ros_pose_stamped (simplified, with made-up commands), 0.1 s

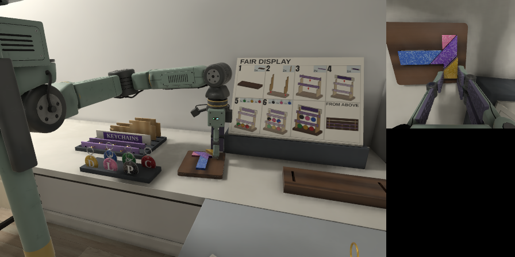R 603 -323 845, 6 1 -100, 97 22 6, 28. Base. Camera -95 -554 1148, 87 40 -30, 41 -91 -1
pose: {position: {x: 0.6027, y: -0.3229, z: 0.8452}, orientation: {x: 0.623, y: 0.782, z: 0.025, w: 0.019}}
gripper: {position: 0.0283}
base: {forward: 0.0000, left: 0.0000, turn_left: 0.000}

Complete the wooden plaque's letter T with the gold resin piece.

pose: {position: {x: 0.6028, y: -0.3215, z: 0.8419}, orientation: {x: 0.623, y: 0.782, z: 0.024, w: 0.019}}
gripper: {position: 0.0226}
base: {forward: -0.0002, left: -0.0002, turn_left: 0.000}
